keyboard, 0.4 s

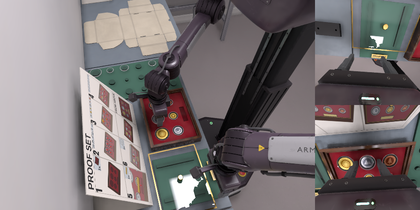R -6 784 506, 0 100 0, -23 0 97, 57. L 174 723 234, 0 100 0, -23 0 97, 81. Base. Camera 822, -1 81 58, 100 1 0

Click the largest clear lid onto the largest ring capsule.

R> r14 w1
